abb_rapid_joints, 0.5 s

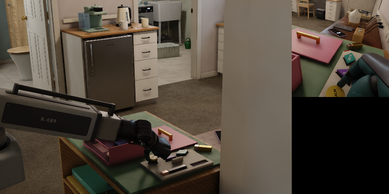R joints 18 69 55 46 -40 -26, 656 -72 854, 11 48 -87, 98 -19 2, 13, tips 15 23 122, 15 68 123, 7 32 70, -8 28 64, -17 31 57. Torso joints 704. Base. Camera -325 -1131 1554, 64 71 -30, 74 -67 -3
MoveAbsJ [18.2,69.3,54.7,46.1,-39.8,-26.2], vmax, fine, tool0;
g_MoveTo 12.6;
Set_thumb [15.2,22.7,121.6];
Set_index [14.9,68.1,122.9];
Set_middle [6.7,32.4,70.1];
Set_ring [-8.2,28.4,64.4];
Set_little [-17.1,30.9,56.7];
Set_torso [703.7];
Set_base [0.0,0.0,0.0];

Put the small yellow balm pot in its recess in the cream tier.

MoveAbsJ [16.8,68.7,54.4,40.9,-36.8,-24.0], vmax, fine, tool0;
g_MoveTo 14.1;
Set_thumb [15.2,21.6,121.6];
Set_index [15.1,69.1,122.9];
Set_middle [7.0,32.4,70.5];
Set_ring [-7.7,28.4,64.9];
Set_little [-16.7,30.5,57.3];
Set_base [-0.2,-0.1,0.0];
